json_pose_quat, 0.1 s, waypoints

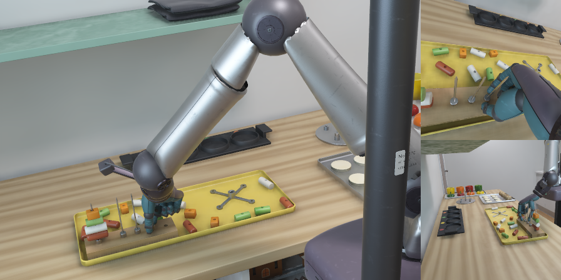R 439 388 861, 13 22 -97, 86 -51 0, 10, tips 15 29 124, 16 64 125, 7 43 74, -10 40 66, -21 39 59. Base. Camera -553 526 1498, 87 -26 -41, -32 -94 -9
{"arm": {"position": [0.439, 0.388, 0.861], "rotation": [0.066, -0.863, -0.489, -0.111], "gripper": 0.010, "thumb": [0.015, 0.029, 0.124], "index": [0.016, 0.064, 0.125], "middle": [0.007, 0.043, 0.074], "ring": [-0.010, 0.040, 0.066], "little": [-0.021, 0.039, 0.059]}, "base": [0.000, 0.000, 0.000]}

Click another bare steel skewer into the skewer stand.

{"arm": {"position": [0.439, 0.388, 0.860], "rotation": [0.067, -0.865, -0.484, -0.116], "gripper": 0.005, "thumb": [0.015, 0.034, 0.124], "index": [0.016, 0.059, 0.125]}, "base": [-0.001, 0.000, 0.000]}
